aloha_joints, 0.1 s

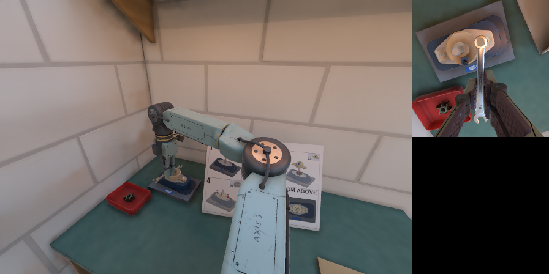R joints 31 111 -87 83 -68 95 98, 766 129 136, -1 1 -100, -70 -71 0, 10. Torso joints 604. Base. Camera 248 -4 545, 90 -3 -44, -4 -100 0
[0.542, 1.941, -1.514, 1.454, -1.193, 1.661, 1.719, 0.08, 0.604, 0.000, 0.000, 0.000]

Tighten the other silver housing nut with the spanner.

[0.448, 1.933, -1.505, 1.354, -1.215, 1.712, 1.448, 0.00, 0.604, 0.000, 0.000, 0.000]
